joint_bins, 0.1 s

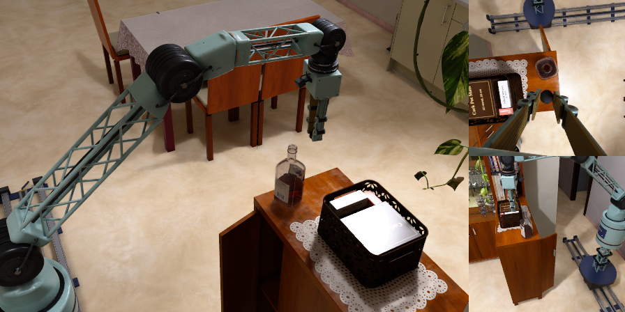R joints -1 47 49 0 83 -166, 1009 14 1363, 1 0 -100, 24 97 0, 34. Torso joints 265. Camera 166 -1056 2344, 35 69 -63, 89 -45 0

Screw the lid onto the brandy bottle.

128 121 142 128 121 128 35 128
